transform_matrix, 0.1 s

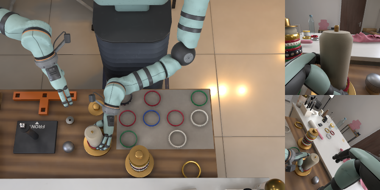R 445 -207 312, 0 0 -100, 94 34 0, 81, tips 13 -10 103, 18 89 104, 3 90 105. L 539 -140 58, 37 -65 -67, -90 -43 -8, 64, tips 13 -1 104, 18 -76 105, 3 -80 105. Base. Camera 848 33 1283, -37 0 -93, 1 100 0
right matrix: -0.343 0.939 0.000 0.445 0.939 0.343 0.002 -0.207 0.002 0.000 -1.000 0.312; gripper: 0.081; thumb: 0.013 -0.010 0.103; index: 0.018 0.089 0.104; middle: 0.003 0.090 0.105
left matrix: 0.238 -0.898 0.370 0.539 -0.629 -0.433 -0.645 -0.140 0.740 -0.079 -0.668 0.058; gripper: 0.064; thumb: 0.013 -0.001 0.104; index: 0.018 -0.076 0.105; middle: 0.003 -0.080 0.105
base: 0.000 0.000 0.000

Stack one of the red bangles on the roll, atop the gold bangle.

right matrix: -0.343 0.939 0.000 0.445 0.939 0.343 0.001 -0.207 0.001 0.000 -1.000 0.312
left matrix: 0.240 -0.898 0.369 0.539 -0.630 -0.433 -0.645 -0.140 0.739 -0.078 -0.669 0.048; gripper: 0.065; thumb: 0.013 0.000 0.104; index: 0.018 -0.077 0.105; middle: 0.004 -0.081 0.105
